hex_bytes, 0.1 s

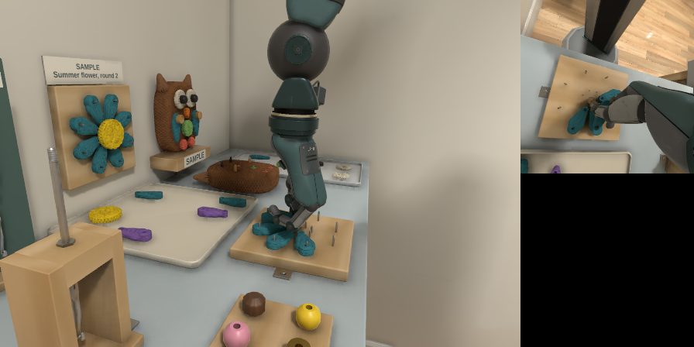R 33 203 461, -40 80 45, 52 61 -60, 0, tips 46 54 116, 21 42 63, 5 40 110. Base. Camera 259, 1 29 96, 100 -3 0

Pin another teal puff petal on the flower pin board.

88788C7B37FA835840FFF800800800800800800800800800800800800
